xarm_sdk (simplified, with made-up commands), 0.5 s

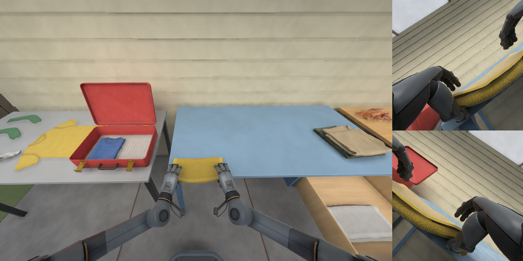R 497 -120 851, 76 14 -63, 62 12 77, 57, tips 17 8 124, 27 81 125, 6 81 124, -16 82 121. L 495 98 847, 77 -13 -62, -62 10 -78, 56, tips 17 -9 124, 27 -81 125, 6 -81 125, -16 -85 121. Base. Head 0 43. Camera 133 0 1507, 73 0 -68, 0 -100 0
right.set_servo_cartesian([497.4, -119.8, 851.4, 129.2, 0.1, 100.7])
right.set_gripper_position(502)
right.move_thumb(16.6, 8.0, 123.8)
right.move_index(26.7, 81.1, 124.7)
right.move_middle(5.6, 81.2, 124.4)
right.move_ring(-15.7, 81.9, 120.8)
left.set_servo_cartesian([494.7, 98.0, 846.5, -128.6, -0.2, -99.7])
left.set_gripper_position(495)
left.move_thumb(17.2, -8.6, 123.7)
left.move_index(26.6, -80.8, 124.6)
left.move_middle(5.6, -81.3, 124.6)
left.move_ring(-16.0, -85.1, 121.3)
base.move(0.0, 0.0, 0.0)
head.move(0.0, 43.0)

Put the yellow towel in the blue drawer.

right.set_servo_cartesian([495.1, -120.0, 852.1, 130.7, -0.2, 100.7])
right.set_gripper_position(361)
right.move_thumb(16.9, 15.8, 123.8)
right.move_index(26.2, 71.6, 124.7)
right.move_middle(5.6, 71.5, 124.4)
right.move_ring(-15.3, 72.4, 120.9)
left.set_servo_cartesian([492.0, 98.9, 848.8, -130.1, -0.5, -99.7])
left.set_gripper_position(356)
left.move_thumb(16.8, -15.9, 123.7)
left.move_index(26.2, -71.3, 124.7)
left.move_middle(5.6, -71.6, 124.6)
left.move_ring(-15.6, -75.7, 121.3)
